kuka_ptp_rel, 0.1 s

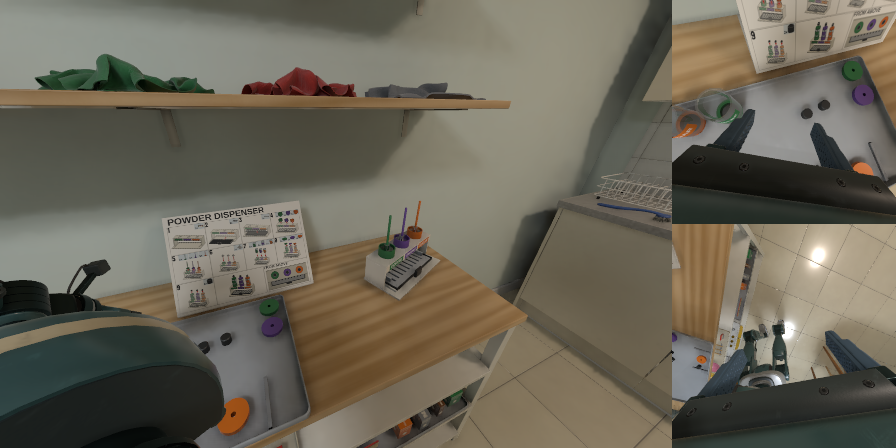R joints 155 38 -125 82 -44 109 -144, 404 -255 497, 0 0 -100, 0 -100 0, 110. L joints 32 145 -97 128 65 6 -138, 145 576 146, 50 24 -83, 43 -90 -1, 78. Torso joints 415. Base. Head 34 27. Camera 105 51 553, 74 50 -45, 56 -83 0

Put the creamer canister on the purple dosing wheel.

L: PTP_REL {A1 -2.10, A2 -1.30, A3 -2.70, A4 -4.11, A5 -2.54, A6 5.78, A7 1.96}
